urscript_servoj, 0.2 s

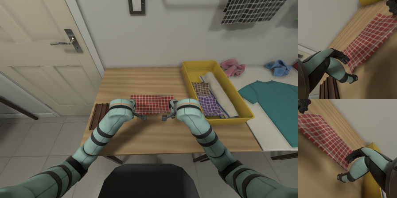R joints 22 17 -27 128 45 -125 80, 425 -120 53, 0 0 -100, 100 2 0, 48, tips 12 9 104, 18 69 105, 4 70 105. L joints 25 12 -32 124 42 -129 86, 424 83 54, 0 0 -100, -100 -1 0, 47, tips 12 -9 104, 18 -69 106, 3 -70 105. Torso joints 234. Base. Head 0 46. Camera 142 0 550, 59 0 -81, 0 -100 0
servoj([0.3901, 0.3012, -0.4752, 2.2255, 0.7866, -2.1890, 1.4020]) # right
rq_move(105) # right
set_thumb([0.012, 0.009, 0.104]) # right
set_index([0.018, 0.069, 0.105]) # right
set_middle([0.004, 0.070, 0.105]) # right
servoj([0.4391, 0.2131, -0.5579, 2.1700, 0.7316, -2.2563, 1.5069]) # left
rq_move(105) # left
set_thumb([0.012, -0.009, 0.104]) # left
set_index([0.018, -0.069, 0.106]) # left
set_middle([0.003, -0.070, 0.105]) # left
set_torso([0.234])
set_base([0.000, 0.000, 0.0000])
set_head([-0.0010, 0.7990])

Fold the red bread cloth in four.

servoj([0.4016, 0.3142, -0.4730, 2.2165, 0.8038, -2.1678, 1.3791]) # right
rq_move(103) # right
set_index([0.017, 0.069, 0.105]) # right
servoj([0.4473, 0.2213, -0.5555, 2.1698, 0.7495, -2.2458, 1.4870]) # left
rq_move(104) # left
set_index([0.018, -0.070, 0.106]) # left
